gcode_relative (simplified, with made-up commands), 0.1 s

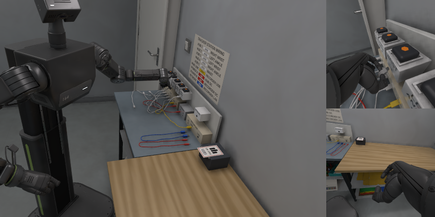R 270 -316 181, -13 51 -85, 97 26 0, 14, tips 14 20 90, 14 58 91, 6 36 62, -8 34 55, -18 33 50. L 264 777 113, 39 34 -86, 71 -70 5, 2, tips 16 -28 90, 17 -48 92, 5 -39 52, -8 -37 46, -18 -36 42. Base. Camera 802 -715 843, -31 81 -49, 91 41 10

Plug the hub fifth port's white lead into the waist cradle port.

T2 G91 G1 X-0.2 Y-0.4 Z1.3 A-0.1 B0.2 C-0.1 S0.0
